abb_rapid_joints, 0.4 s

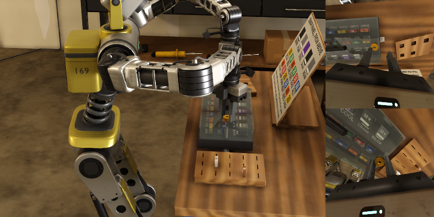R joints 106 44 -105 114 -81 82 -157, 396 -158 116, 0 0 -100, 71 -71 0, 27. L joints 113 36 -109 102 -73 81 38, 435 139 150, 0 0 -100, 41 91 0, 42. Torso joints 428. Base. Camera 160 -1653 913, 2 89 -46, 100 -2 0
T_ROB_R: MoveAbsJ [106.2,43.9,-105.0,114.0,-81.0,82.2,-157.1], vmax, fine, tool0;
T_ROB_R: g_MoveTo 26.7;
T_ROB_L: MoveAbsJ [113.2,36.0,-109.1,102.4,-72.7,81.5,38.0], vmax, fine, tool0;
T_ROB_L: g_MoveTo 41.7;
Set_torso [428.4];
Set_base [0.0,0.0,0.0];

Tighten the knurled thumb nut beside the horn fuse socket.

T_ROB_R: MoveAbsJ [106.1,44.0,-105.1,114.0,-81.1,82.1,-157.2], vmax, fine, tool0;
T_ROB_R: g_MoveTo 0.0;
T_ROB_L: MoveAbsJ [110.7,32.6,-110.8,102.5,-74.8,77.7,49.3], vmax, fine, tool0;
Set_torso [429.5];
